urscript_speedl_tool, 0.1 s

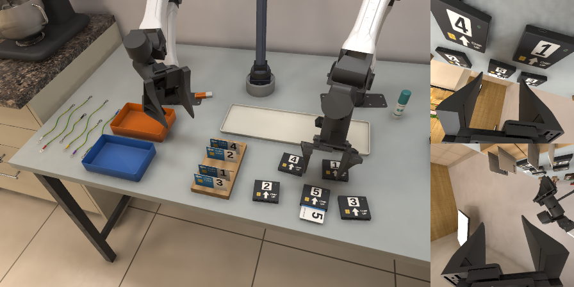R -144 526 593, 56 19 -80, 78 18 59, 75. L 202 641 488, -23 79 -56, 96 10 -26, 75. Camera 692, -7 72 69, 100 10 0

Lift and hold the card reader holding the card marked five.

speedl(in_tool([-0.035, -0.007, 0.035, -0.16, -0.10, -0.51]), a=5) # right
rq_move(0) # right
speedl(in_tool([-0.031, -0.015, 0.045, -0.04, 0.04, 0.26]), a=5) # left
rq_move(0) # left
